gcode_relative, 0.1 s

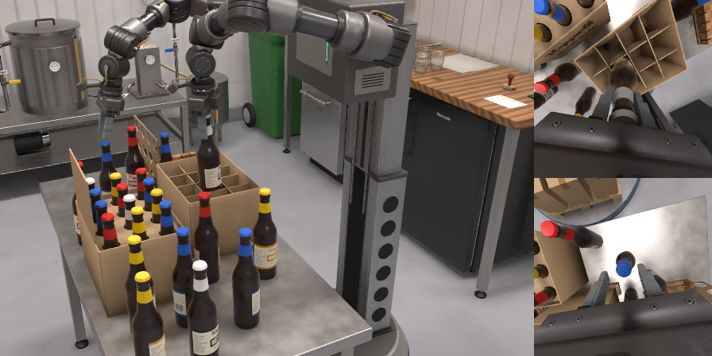R 711 -277 300, 26 1 -97, 4 -100 0, 50. L 469 -4 361, -6 -5 -100, -67 -74 8, 34. Base. Camera 980 1502 988, -38 -81 -44, -91 42 0

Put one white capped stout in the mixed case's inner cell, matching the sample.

T2 G91 G1 X-1.5 Y-1.6 Z-16.0 A0.4 B-0.5 C0.0 S0.0
